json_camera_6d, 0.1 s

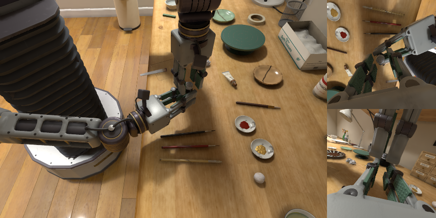R 68 -40 581, 83 -46 30, 55 66 -51, 20. L 66 -75 540, 3 59 81, -92 34 -22, 38. Camera 562, -3 -59 -80
{"right": {"position": [0.068, -0.040, 0.581], "rotation": [-0.034, -0.594, -0.804, 0.550, 0.661, -0.511], "gripper": 0.020}, "left": {"position": [0.066, -0.075, 0.540], "rotation": [0.397, 0.733, -0.552, -0.917, 0.335, -0.215], "gripper": 0.038}}

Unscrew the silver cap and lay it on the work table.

{"right": {"position": [0.068, -0.040, 0.581], "rotation": [-0.034, -0.594, -0.803, 0.549, 0.661, -0.512], "gripper": 0.011}, "left": {"position": [0.066, -0.074, 0.540], "rotation": [0.360, 0.745, -0.562, -0.932, 0.306, -0.192], "gripper": 0.038}}
